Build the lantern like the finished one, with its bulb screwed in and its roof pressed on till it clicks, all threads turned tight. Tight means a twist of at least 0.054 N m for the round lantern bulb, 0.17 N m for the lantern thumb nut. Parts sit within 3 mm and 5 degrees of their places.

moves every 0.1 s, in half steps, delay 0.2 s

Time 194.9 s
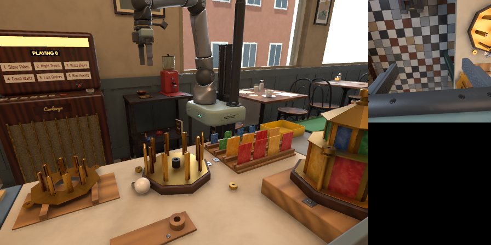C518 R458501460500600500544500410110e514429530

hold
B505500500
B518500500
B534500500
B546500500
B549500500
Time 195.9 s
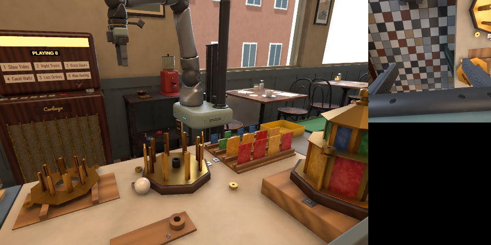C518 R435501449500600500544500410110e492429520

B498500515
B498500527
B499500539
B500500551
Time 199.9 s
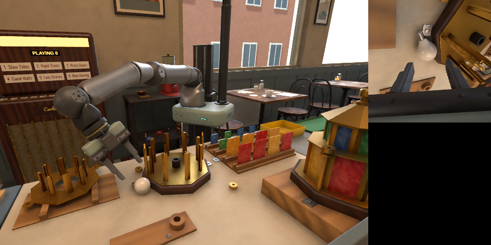C518 R460569368553585503563458566054e465509449

hold
hold
R511516500
R519530500
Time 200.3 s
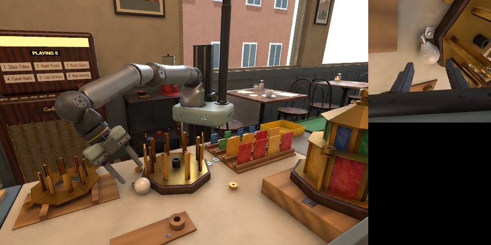C518 R460571368553585503563459566054e465510449

R523536500
R522534499
R519528500
R515522501
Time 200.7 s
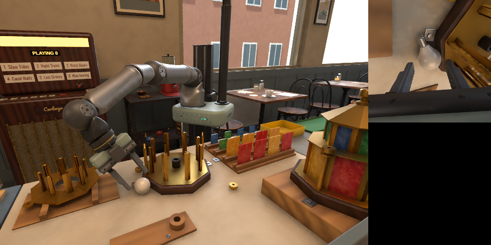C518 R464578368553585503563459566054e466508448

R506510500
R503504499
hold
hold
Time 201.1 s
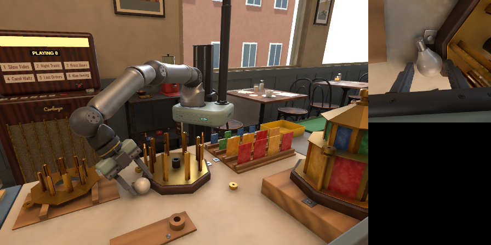C518 R467581368553585503563459566054e466508448

R500502500
R502502501
R502502501
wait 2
R500500500500500500486
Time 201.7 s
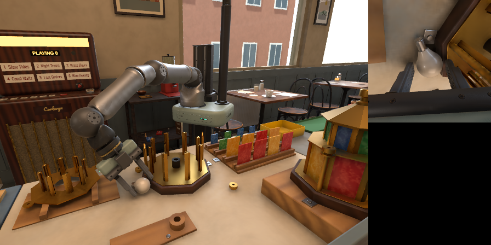C518 R467582368553585503563459566054e467508448

hold
hold
hold
R494492500
R485476499
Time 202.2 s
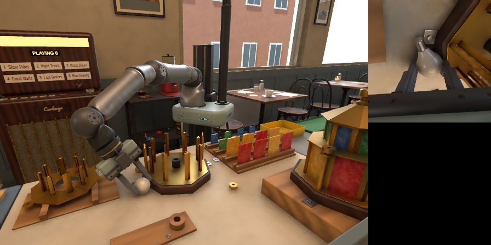C518 R467582368553585503563459566042e467508448

R475464506500502500500
R465458515501508503500
R460466528501520503500
R463482544501532504500
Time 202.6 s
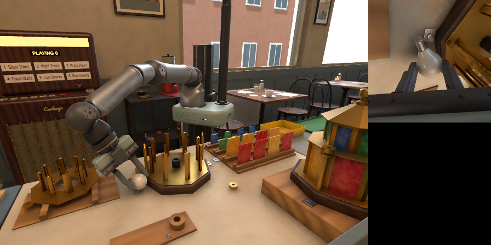C518 R464577368553585502564459565042e465507449

R463492555501542504500
R464494559501550503500
R460498564501556503500e491406561
R459498568501558498500e492416563
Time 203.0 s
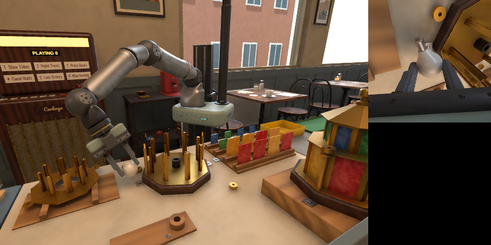C518 R456572377549586491578461549042e460486458

R459498568498556495500
R466516554498540495500
R478534537499522496500
R489542517501510498500
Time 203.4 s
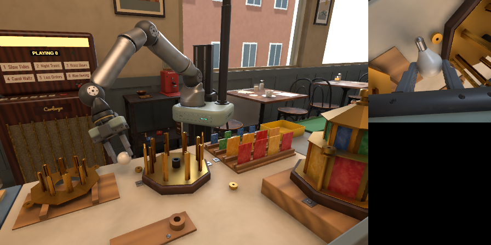C518 R446572392542586470591460511042e457468473

R497538508
R502524501
hold
hold
